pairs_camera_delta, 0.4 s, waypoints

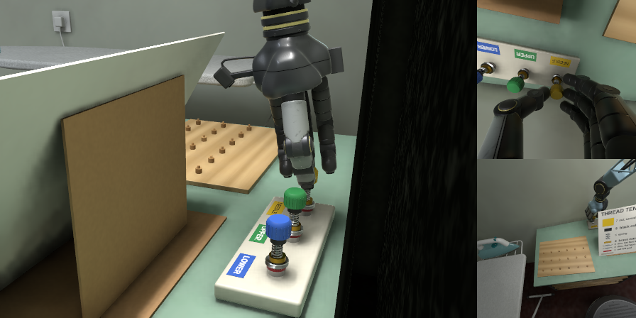R 93 8 638, 18 94 29, 19 -33 93, 23, tips 0 -24 175, 30 19 177, 0 23 178, -30 19 177. Camera 1077, 2 -94 -34

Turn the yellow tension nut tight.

position x=+2 y=-1 z=+1 rotation rx=-1.2 ry=+35.5 rz=+12.3 grip=-15 thumb thumb_x=+0 thumb_y=+4 thumb_z=-1 index index_x=+0 index_y=+0 index_z=+0 middle middle_x=+0 middle_y=-5 middle_z=-1 ring ring_x=+0 ring_y=+0 ring_z=+0
